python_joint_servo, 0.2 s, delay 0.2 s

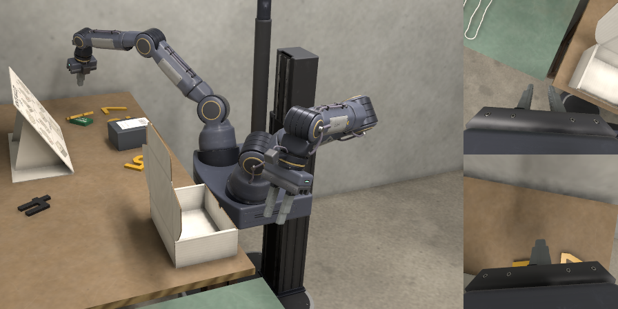R joints 28 38 -28 44 -7 65 27, 476 -701 125, 11 -38 -92, -96 -29 0, 0. L joints -37 -43 -55 90 -52 84 -12, 206 604 181, 32 12 -94, 34 -94 0, 30. Torso joints 403. Base. Camera 708 1549 844, -34 -83 -43, -93 37 2
right.servo_j([0.493, 0.658, -0.481, 0.771, -0.126, 1.137, 0.476])
right.gripper.move(0.000)
left.servo_j([-0.648, -0.751, -0.963, 1.567, -0.907, 1.463, -0.205])
left.gripper.move(0.030)
torso.move(0.403)
base.move(0.000, 0.000, 0.000)

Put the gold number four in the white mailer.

right.servo_j([0.648, 0.569, -0.253, 0.854, 0.024, 1.163, -0.091])
right.gripper.move(0.035)
